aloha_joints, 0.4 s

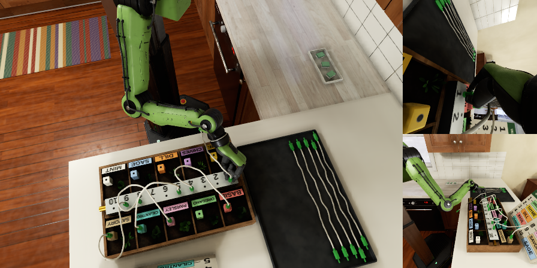R joints 4 34 104 -64 -11, 524 -433 1038, 13 -65 -75, 99 16 3, 0, tips 13 38 123, 16 59 126, 7 45 63, -10 43 56. Torso joints 873. Base. Camera 569 -699 1934, -21 37 -90, 89 45 -2
[0.073, 0.588, 1.816, -1.109, -0.198, 0.00, 0.013, 0.038, 0.123, 0.016, 0.059, 0.126, 0.007, 0.045, 0.063, -0.010, 0.043, 0.056, 0.873, 0.000, 0.000, 0.000]

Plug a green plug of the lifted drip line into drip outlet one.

[0.074, 0.581, 1.800, -1.114, -0.202, 0.00, 0.019, 0.064, 0.111, 0.022, 0.027, 0.111, 0.007, 0.045, 0.063, -0.010, 0.043, 0.056, 0.873, 0.000, 0.000, 0.000]
